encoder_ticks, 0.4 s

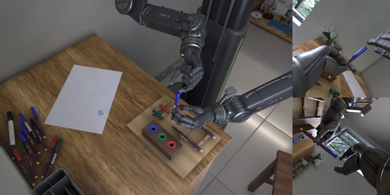R joints 28 7 -85 110 -39 -61 -23, 396 163 230, 99 -3 -16, 1 99 -12, 11, tips 13 23 105, 13 57 106, 5 36 61, -8 34 54, -18 34 47. L joints -15 45 -32 96 31 32 90, 401 178 128, 37 -93 2, -93 -37 -1, 5, tips 13 -31 104, 20 -48 105, 5 -48 105, -9 -36 47, -18 -35 42. Torso joints 799. Base. Camera 788 415 763, -44 -42 -79, -71 71 2
2369,2124,1082,3295,1607,1353,1790,11,13,23,105,13,57,106,5,36,61,-8,34,54,-18,34,47,1876,2561,1682,3143,2398,2407,3075,5,13,-31,104,20,-48,105,5,-48,105,-9,-36,47,-18,-35,42,799,0,0,2048

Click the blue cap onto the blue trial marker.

2398,2194,1120,3288,1639,1425,1816,11,13,22,105,12,57,106,5,36,62,-8,33,56,-18,33,50,1980,2499,1637,3077,2380,2372,3084,0,15,-46,98,18,-40,102,5,-40,101,-9,-37,47,-18,-35,42,799,0,0,2048
